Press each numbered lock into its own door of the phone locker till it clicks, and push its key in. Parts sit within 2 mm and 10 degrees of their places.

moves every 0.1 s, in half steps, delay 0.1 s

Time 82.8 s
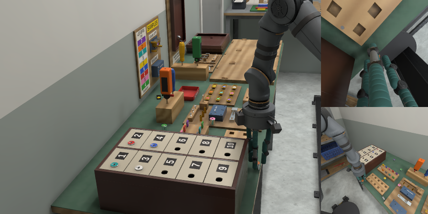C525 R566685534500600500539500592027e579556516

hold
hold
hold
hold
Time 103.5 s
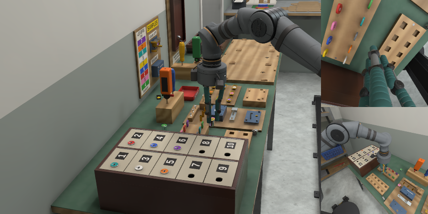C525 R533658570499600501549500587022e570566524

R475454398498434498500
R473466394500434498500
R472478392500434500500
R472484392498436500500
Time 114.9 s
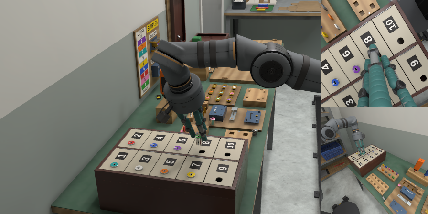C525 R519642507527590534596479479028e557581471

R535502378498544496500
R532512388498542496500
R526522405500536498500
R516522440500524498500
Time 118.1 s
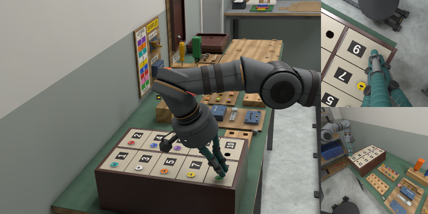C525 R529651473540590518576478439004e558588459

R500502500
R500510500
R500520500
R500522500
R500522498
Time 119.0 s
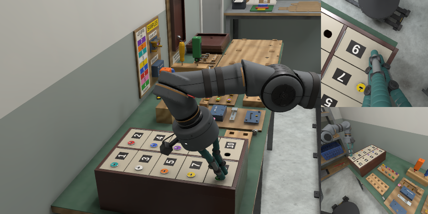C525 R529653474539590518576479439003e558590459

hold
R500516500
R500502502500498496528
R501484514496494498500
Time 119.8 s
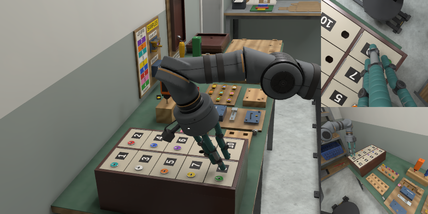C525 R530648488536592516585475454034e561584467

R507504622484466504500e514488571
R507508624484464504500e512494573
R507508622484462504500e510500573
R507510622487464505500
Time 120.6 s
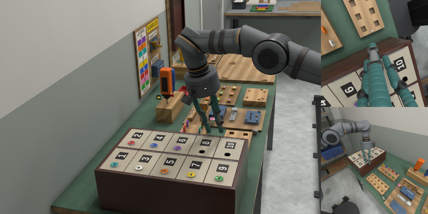C525 R533651538524597510596475509034e565582496

R507510622489464507500e503510584
R509510620491462507500
R507510622491462509500
R507510622491462509500
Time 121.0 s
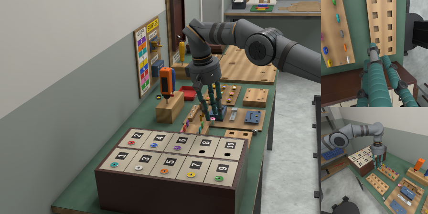C525 R536654568516598507590482541034e564582521

R507512622491462509500
R507520620493460509500
R507528618493460511500e509524606
R504542612493462511500e511538605
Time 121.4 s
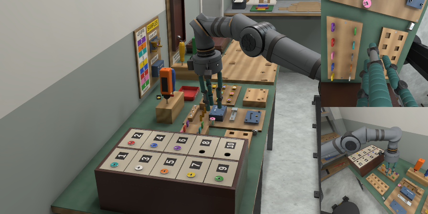C525 R538658594509600503575491566034e565585544

R505558604495462511500e514550597
R503576580497464510500
R500588554497466510500
R495574529499474508500
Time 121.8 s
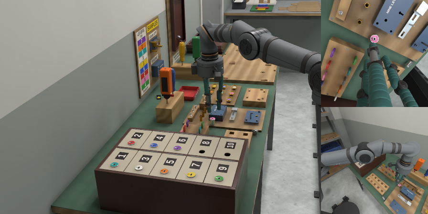C525 R539673613503600500554498584034e568596563

R495552513499482506500
R496526500
R498508498
R498500496502500502500
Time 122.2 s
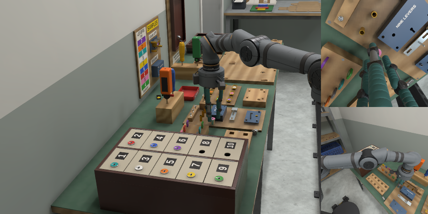C525 R539680614501600499547500588034e569600565

R498500498
hold
R500500502
R503502508
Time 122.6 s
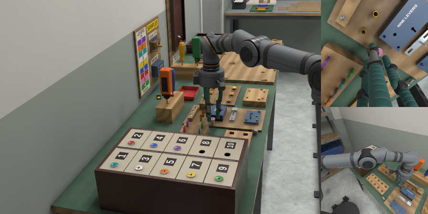C525 R539680614500600500547500588034e569601564

R505504512
R503508510
R500512504
R500512500
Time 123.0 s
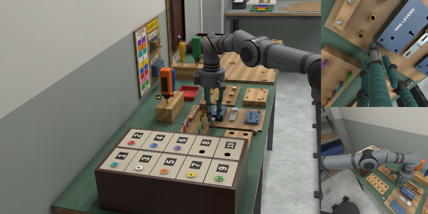C525 R539682616500600500547500588034e570601566

R500508500500500500466
R500504500
hold
hold
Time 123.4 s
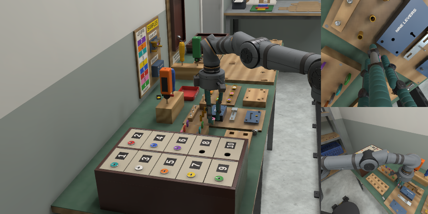C525 R539683616500600500547500588025e570602566

hold
hold
hold
hold
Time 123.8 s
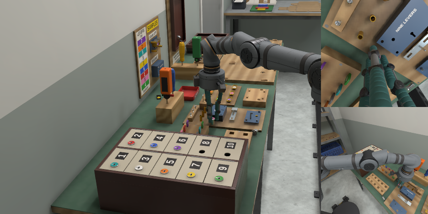C525 R539683616500600500547500588022e570602566

hold
hold
R500490496
R499480486500502500500
R499466454500506500500
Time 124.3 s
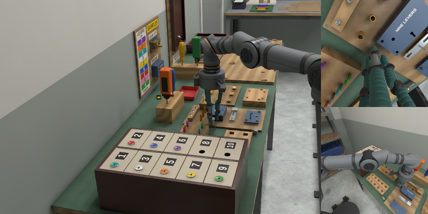C525 R539682616500600500547500588021e569601564

R499456418500510500500e495466418
R498450392500512498500e499464396
R497450382500512496500
R500452383498514496500
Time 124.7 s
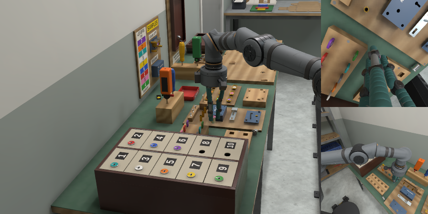C525 R539674600498600501553500585021e570595549

R502454383498514498500
R501454379498514498500e520460403
R499454377498514496500
R499454379498514496500
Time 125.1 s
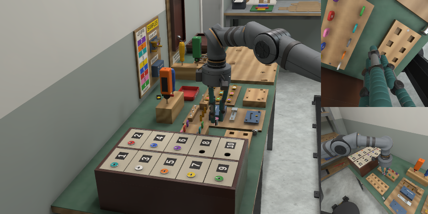C525 R539662572499600501562500578021e575584521

R499454381498514498500e523462417
R499454379498514498500e526466419
R501454377498514498500e526464423
R499454379498514498500e528462425
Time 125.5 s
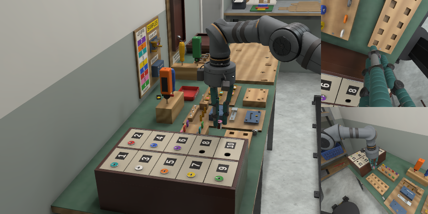C525 R538652546499600501570500571021e582575502

R499458379498514498500e526454427
R499464377498514498500e524440427
R501472377498512498500e523436429
R500492391500512498500e514446438
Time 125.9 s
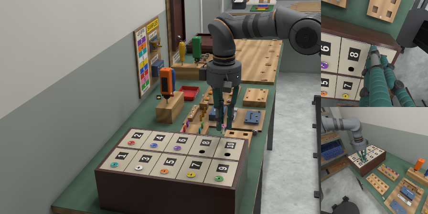C525 R538644523499600500576500565021e587567490

R499514412500510498500e507464451
R498526448498506500500e499482476
R500526478498504500500e495494492
R500516496e494496501
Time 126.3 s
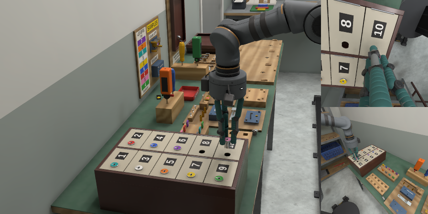C525 R537647504500600500581500559021e589558479

hold
R500500500
hold
hold
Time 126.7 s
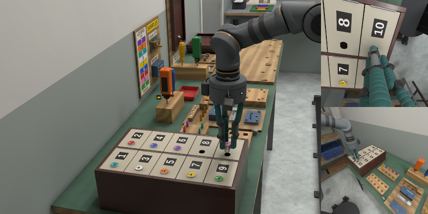C525 R537648503500600500581500558021e589558479

R500506500
R502514500
R502522500e494502503
R500524500e490500503
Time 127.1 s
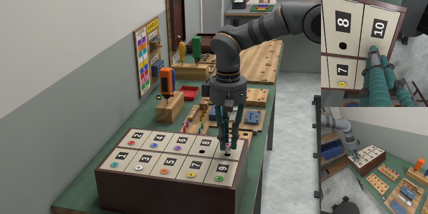C525 R538650503500600500581500558021e588558479

R500524500e490500503
R500520500
R500510500
hold
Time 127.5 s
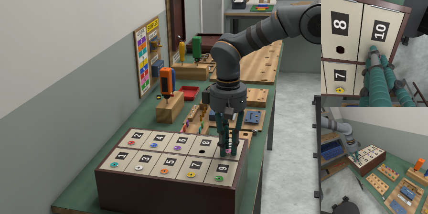C525 R538655503500600500581500558021e587559480

hold
R500500500500500500510
hold
Re496492500
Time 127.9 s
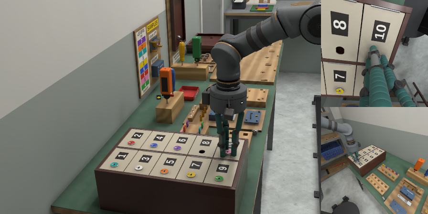C525 R538655503500600500581500558024e587559479

hold
hold
hold
R500496502
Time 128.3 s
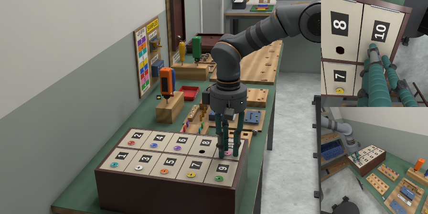C525 R538655503500600500581500558032e586558479

R500488502
R500484502500500500477
hold
hold
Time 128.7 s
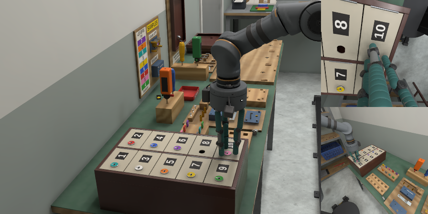C525 R538652504500600500581500558030e587556479

hold
hold
hold
R500504500
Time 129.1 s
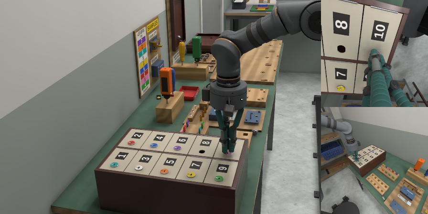C525 R538652504500600500581500558007e587557479

R500514500
R500520500
R500520500
R500524500
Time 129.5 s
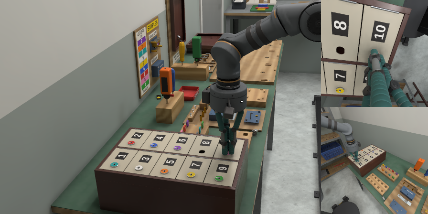C525 R538654504500600500581500558007e586557480

R500528500
R498528500
R498528500
hold
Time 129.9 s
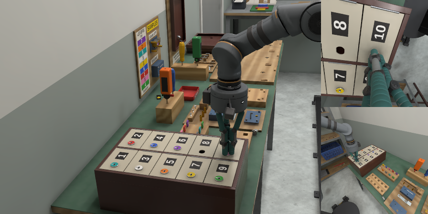C525 R538654504499600500581501559007e586557480

hold
R498514500
R500500504500500498534
R508484519500496498500
R519470542502490500500
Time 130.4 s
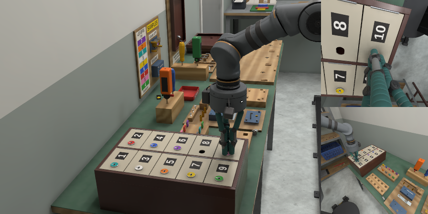C525 R538654504500600500581500559011e586557480

R534478575502484502500
R545498604502478500500
R551512617502476498500
R551518619504476498500
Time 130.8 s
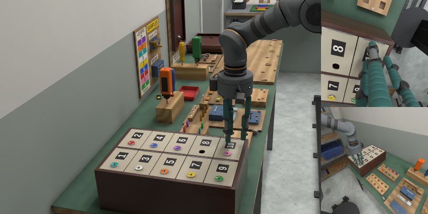C525 R548651526500600502570499571041e590554490

R552522615504476500500
R552522615504474500500e511524565
R553522617504476498500
R553524617504476498500
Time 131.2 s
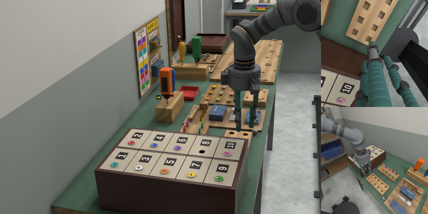C525 R560656551501600504556496583041e591559505

R551528615504476500500
R548532614504476500500
R548540612504476498500
R545554606506474497500e504552574
